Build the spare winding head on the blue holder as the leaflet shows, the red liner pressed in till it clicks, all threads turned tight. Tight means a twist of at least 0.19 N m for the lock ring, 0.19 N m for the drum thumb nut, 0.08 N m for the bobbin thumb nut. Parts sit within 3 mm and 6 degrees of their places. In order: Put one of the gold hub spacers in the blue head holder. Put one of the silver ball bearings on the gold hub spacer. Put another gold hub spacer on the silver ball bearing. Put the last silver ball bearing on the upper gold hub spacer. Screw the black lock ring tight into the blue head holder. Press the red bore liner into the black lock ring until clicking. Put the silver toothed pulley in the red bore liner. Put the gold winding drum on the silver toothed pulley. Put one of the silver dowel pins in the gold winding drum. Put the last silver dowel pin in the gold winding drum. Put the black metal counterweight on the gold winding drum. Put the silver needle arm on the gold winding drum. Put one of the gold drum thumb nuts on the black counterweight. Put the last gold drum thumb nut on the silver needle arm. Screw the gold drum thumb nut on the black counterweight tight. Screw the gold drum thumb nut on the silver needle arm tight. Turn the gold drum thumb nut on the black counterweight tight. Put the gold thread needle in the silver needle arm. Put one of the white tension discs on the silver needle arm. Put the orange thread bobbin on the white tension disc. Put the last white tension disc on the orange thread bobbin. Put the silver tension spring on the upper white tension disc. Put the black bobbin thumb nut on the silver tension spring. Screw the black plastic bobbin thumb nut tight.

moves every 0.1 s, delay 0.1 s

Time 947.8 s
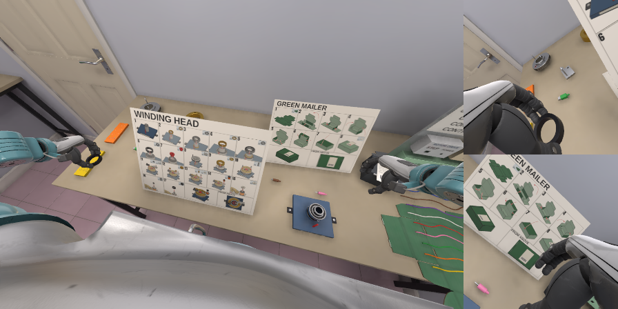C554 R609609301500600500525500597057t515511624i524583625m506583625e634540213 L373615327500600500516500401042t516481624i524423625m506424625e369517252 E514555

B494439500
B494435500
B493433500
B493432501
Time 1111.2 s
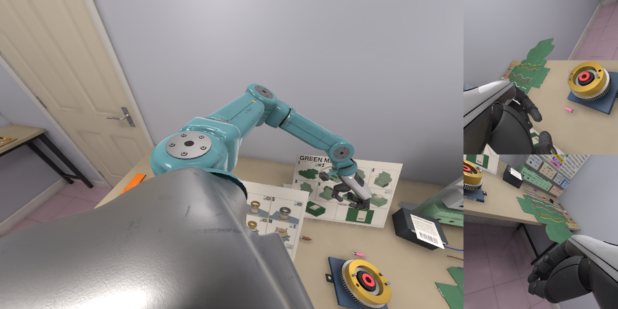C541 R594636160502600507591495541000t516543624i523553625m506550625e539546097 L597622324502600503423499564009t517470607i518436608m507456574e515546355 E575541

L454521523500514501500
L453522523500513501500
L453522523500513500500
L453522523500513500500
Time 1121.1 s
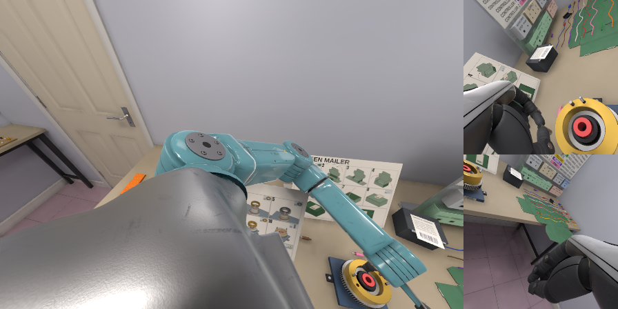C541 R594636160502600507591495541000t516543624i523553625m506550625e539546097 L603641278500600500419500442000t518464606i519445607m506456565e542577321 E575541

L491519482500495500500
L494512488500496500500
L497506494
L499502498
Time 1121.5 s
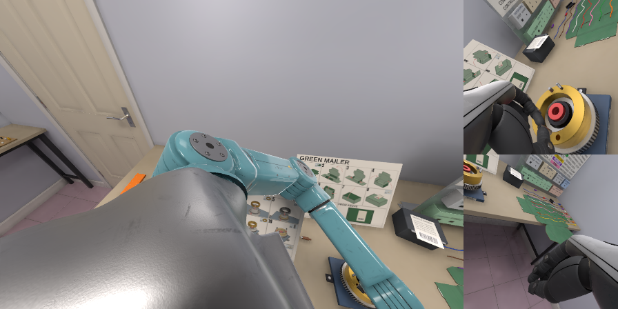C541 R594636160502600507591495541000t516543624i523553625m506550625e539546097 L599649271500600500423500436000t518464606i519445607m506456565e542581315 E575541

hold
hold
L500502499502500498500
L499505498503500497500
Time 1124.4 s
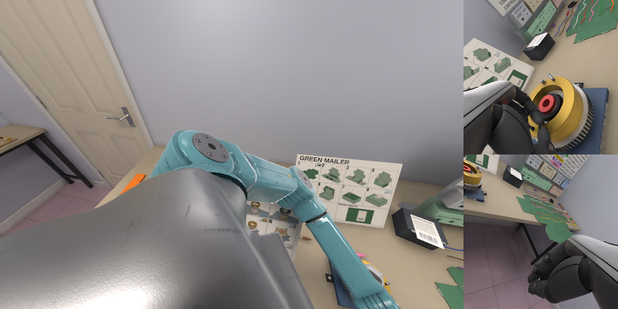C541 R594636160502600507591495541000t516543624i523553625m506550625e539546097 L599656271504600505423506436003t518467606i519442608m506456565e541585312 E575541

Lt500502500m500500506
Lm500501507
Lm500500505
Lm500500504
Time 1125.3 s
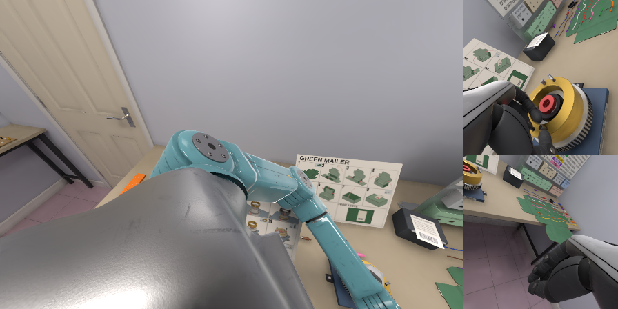C541 R594636160502600507591495541000t516543624i523553625m506550625e539546097 L599655271504600505423506436007t518469606i518437608m506456574e541584312 E575541

L500484500
L500476499e505489508
L500468498499501500500e507485509
L500461496499502501500e507482510
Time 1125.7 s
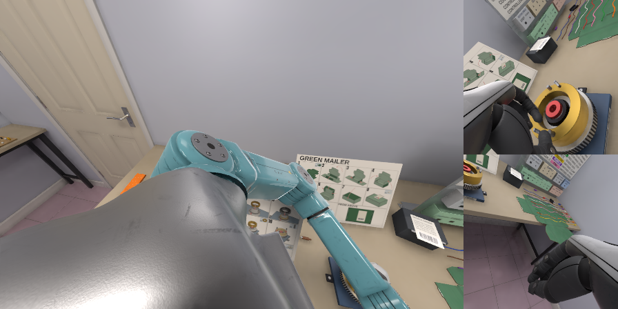C541 R594636160502600507591495541000t516543624i523553625m506550625e539546097 L599647271505600504423506436007t518469606i518437608m506456574e543580315 E575541

L500455494499503502500e508481509
L500450492498504502500e509479507
L499451492498504502500e509479506
L499455493499504502500e509480504
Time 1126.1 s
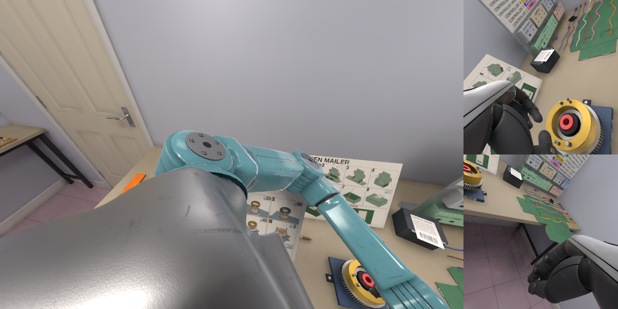C541 R594636160502600507591495541000t516543624i523553625m506550625e539546097 L599628268503600501420503440007t518469606i518437608m506456574e547572318 E575541

L500466495499503502500e507485501
L500476496499502502500e505489500
L500487498
L500495499
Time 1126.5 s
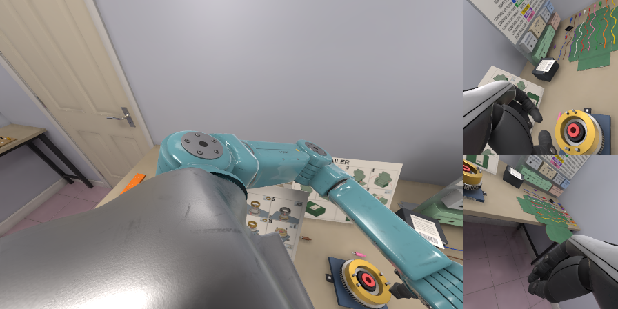C541 R594636160502600507591495541000t516543624i523553625m506550625e539546097 L599614266501600500418500443007t518469606i518437608m506456574e549567319 E575541

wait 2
L500500500
hold
B501497504
B504492511
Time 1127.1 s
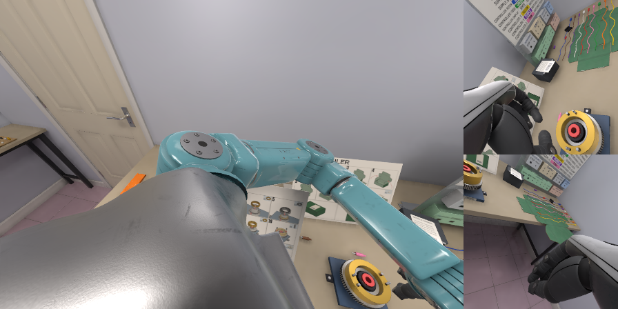C541 R594636160502600507591495541000t516543624i523553625m506550625e540546096 L599614266500600500418500443007t518469606i518437608m506456574e549567319 E575541

B507485520
B510479528
B513473535
B517468542
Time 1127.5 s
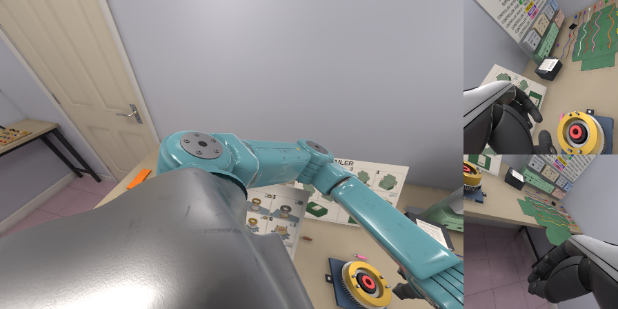C541 R594636160502600507591495541000t516543624i523553625m506550625e542546096 L599614266500600500418500443007t518469606i518437608m506456574e549567318 E575541

B520463549
B522458555
B524454561
B526451566
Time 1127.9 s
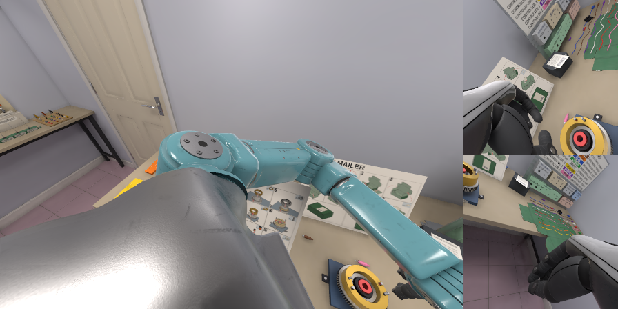C541 R594636160502600507591495541000t516543624i523553625m506550625e544546095 L599614266500600500418500443007t518469606i518437608m506456574e548567318 E575541

B529448571
B531445575
B532442578
B532441580
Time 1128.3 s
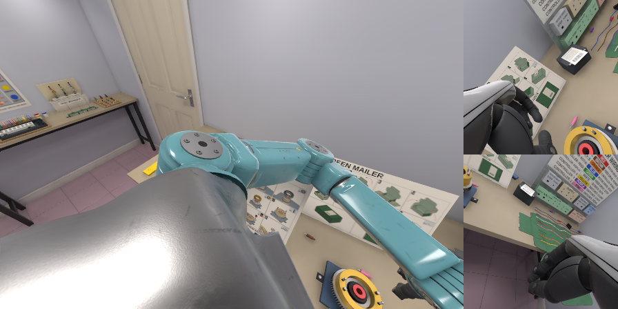C541 R594636160502600507591495541000t516543624i523553625m506550625e546546095 L599614266500600500418500443007t518469606i518437608m506456574e548567318 E575541

B533440582
B534439583
B534439583
B534440581
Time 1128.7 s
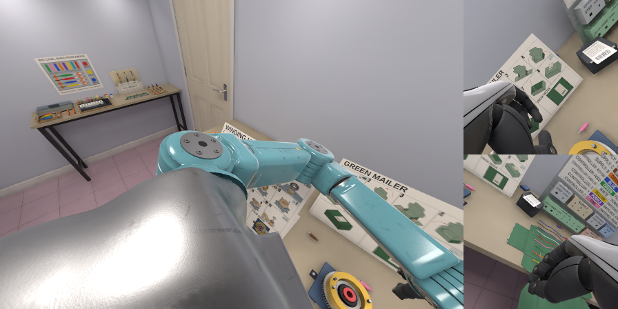C541 R594636160502600507591495541000t516543624i523553625m506550625e546546095 L599614266500600500418500443007t518469606i518437608m506456574e548567318 E575541

B533441580
B532443578
B530445574
B528448570
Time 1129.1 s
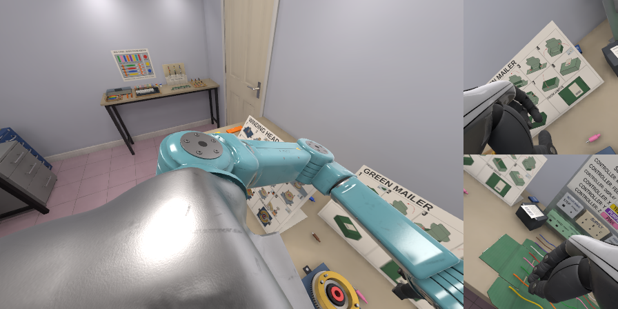C541 R594636160502600507591495541000t516543624i523553625m506550625e545546096 L599614266500600500418500443007t518469606i518437608m506456574e548567318 E575541

B526451566
B524455561
B522459554
B519464548
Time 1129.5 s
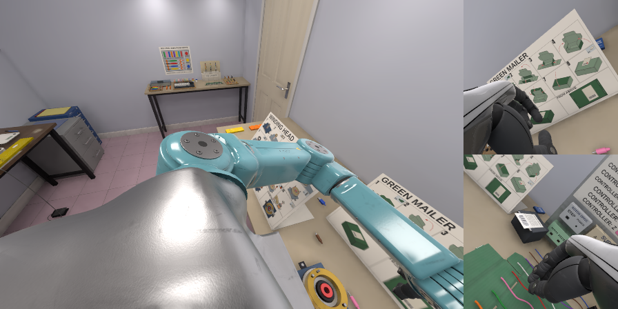C541 R594636160502600507591495541000t516543624i523553625m506550625e543546096 L598614266500600500418500443007t518469606i518437608m506456574e548567318 E575541

B516469541
B512474534
B509480527
B507486519
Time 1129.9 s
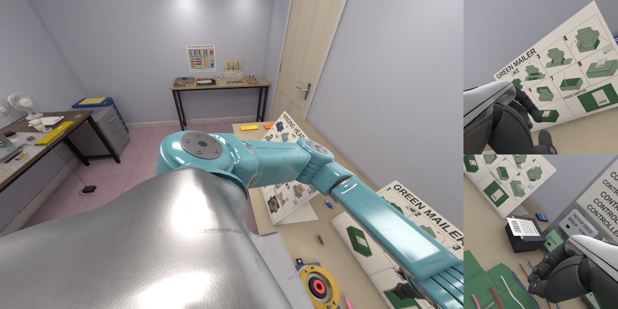C541 R594636160502600507591495541000t516543624i523553625m506550625e541546096 L598614266500600500418500443007t518469606i518437608m506456574e548567319 E575541

B504492511
hold
hold
hold
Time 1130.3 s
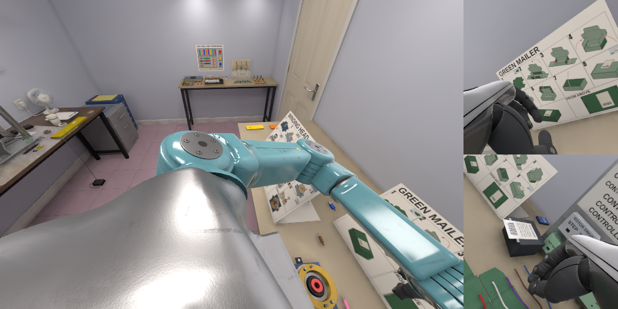C541 R594636160502600507591495541000t516543624i523553625m506550625e539546097 L598614266500600500418500443007t518469606i518437608m506456574e549567319 E575541

hold
hold
R500502500 L500502500e498508499
R500508500e501507500 L500508500e492531495
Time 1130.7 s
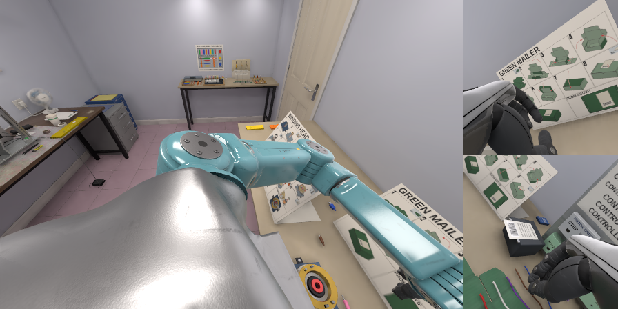C541 R594636160502600507591495541000t516543624i523553625m506550625e539546097 L599614266500600500418500443007t518469606i518437608m506456574e548568319 E575541

R500516500e502515500 L500517499e487554490
R500523500e502521500 L500524500e485564486
R500525500e503522500 L500525500e485563483
R500522500e503519500 L500522500e486558481
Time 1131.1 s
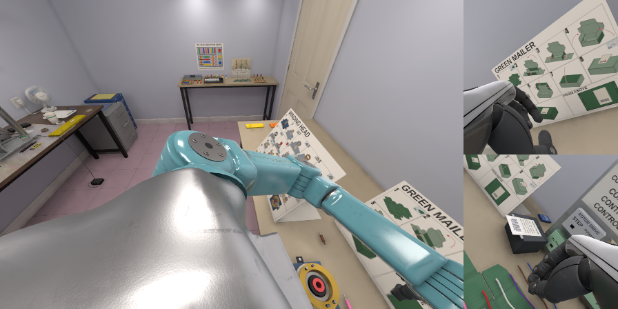C541 R593637159502600507591495541000t516543624i523553625m506550625e539547097 L597615265500600500418500443007t518469606i518437608m506456574e541585313 E575541

R501514500e503513500 L500515500e486549478
L500506500e487534479
Le491515487
hold
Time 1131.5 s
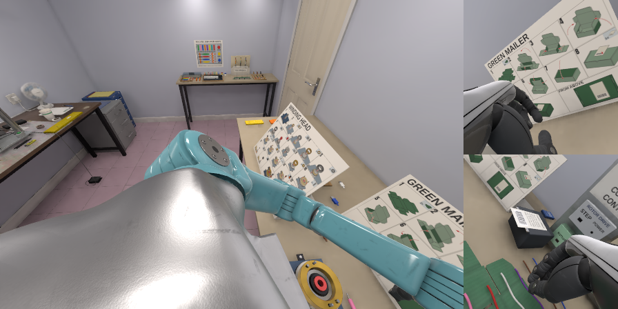C541 R592635159502600507591495541000t516543624i523553625m506550625e538544096 L596613265500600500418500443007t518469606i518437608m506456574e535593305 E575541

hold
hold
hold
E495500
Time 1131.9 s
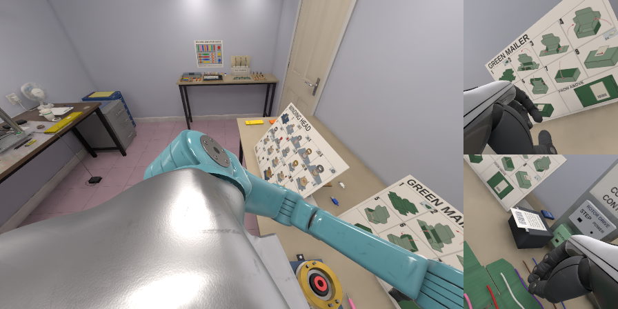C541 R592636159502600507591495541000t516543624i523553625m506550625e538545096 L596614265500600500418500443007t518469606i518437608m506456574e535594305 E575541

E480499
E457499
E431498
E406497
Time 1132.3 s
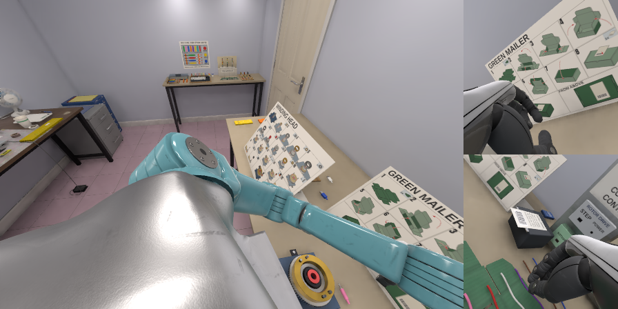C540 R601636173501600507584495554000t516543624i523553625m506550625e557545103 L589614279500600500427500431007t518469606i518437608m506456574e523594309 E567541

E383496
E363496
E347496
E334495
